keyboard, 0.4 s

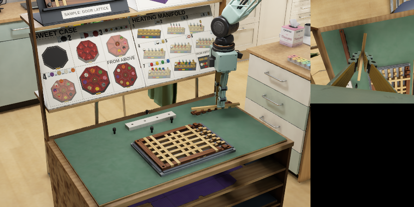R 274 855 1705, 1 100 1, 20 1 -98, 11. Base. Camera 950, 0 45 89, 100 0 0

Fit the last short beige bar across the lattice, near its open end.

> a15 s45 e16 x11
